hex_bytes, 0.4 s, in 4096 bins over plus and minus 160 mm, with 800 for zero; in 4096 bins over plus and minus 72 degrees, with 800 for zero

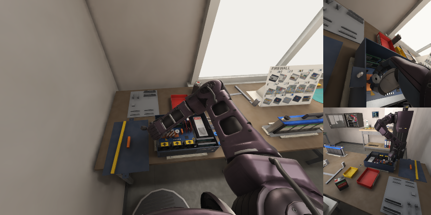R 10 599 335, 0 100 0, 48 0 88, 18, tips 11 25 104, 20 56 105, 5 55 105, -8 34 49, -18 34 44. Base. Head -12 48. Camera 656, 0 74 67, 100 0 0

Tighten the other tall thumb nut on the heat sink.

805802800801806A06F5A81E8038058007EC7FD8008008007F480C7F8800800800800800800800800
